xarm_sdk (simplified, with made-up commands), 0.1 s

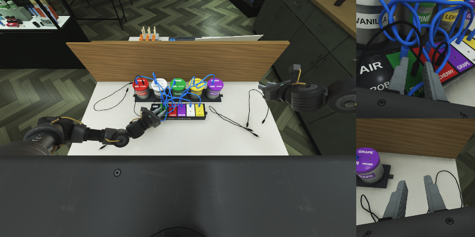R 517 -419 268, 80 0 -60, 19 -95 25, 28. L 498 100 67, 75 -58 -33, -61 -80 1, 24. Base. Head 0 63. Camera 113 0 706, 46 0 -89, 0 -100 0
right.set_servo_cartesian([516.7, -418.8, 267.7, 157.0, -49.3, 29.0])
right.set_gripper_position(214)
left.set_servo_cartesian([497.6, 100.2, 67.0, 178.0, -70.9, -35.5])
left.set_gripper_position(188)
base.move(0.0, 0.0, 0.0)
head.move(0.0, 62.9)

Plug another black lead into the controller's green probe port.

right.set_servo_cartesian([516.9, -419.0, 267.3, 157.0, -49.3, 28.9])
left.set_servo_cartesian([496.9, 99.8, 65.9, 178.3, -71.0, -35.8])
left.set_gripper_position(189)
base.move(-0.1, 0.0, 0.0)
